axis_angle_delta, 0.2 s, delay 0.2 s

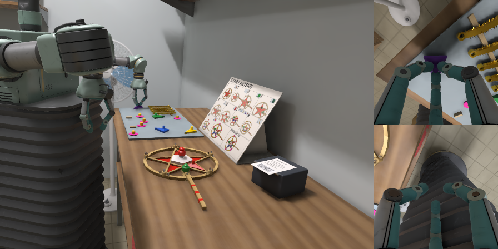R 267 -60 149, 0 0 -100, -89 -46 0, 31, tips 0 -24 147, 20 12 146, -21 12 146. L 109 748 44, 0 0 -100, 95 31 0, 7, tips 0 12 146, 11 -7 146, -9 -5 145. Base. Camera 698 -838 418, -17 94 -28, 98 19 6

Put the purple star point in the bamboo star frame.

right position: 0.0 0.0 0.0; rotation: 1.00 0.09 -0.03 0.1; index: 0.0 0.0 0.0; middle: 0.0 0.0 0.0
left position: 2.1 -3.9 5.0; gripper: 0.0; thumb: 0.0 -0.7 -0.4; index: -0.8 0.6 -0.4; middle: 0.7 0.4 -0.3
base: 0.0 0.0 0.0
